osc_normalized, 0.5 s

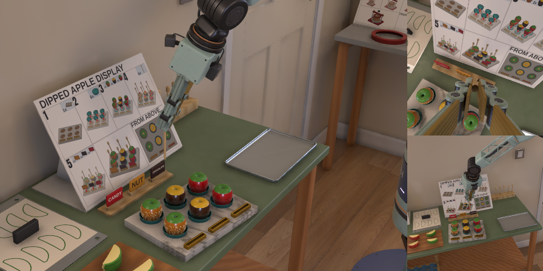R 848 316 210, 38 -12 -92, -29 -96 0, 12. Base. Camera 687 1727 918, 4 -88 -47, -100 -6 3

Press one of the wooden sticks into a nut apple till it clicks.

[0.062, 0.716, -0.052, 0.002, 0.006, -0.319, 1.00, 0.000, 0.000, 0.000]
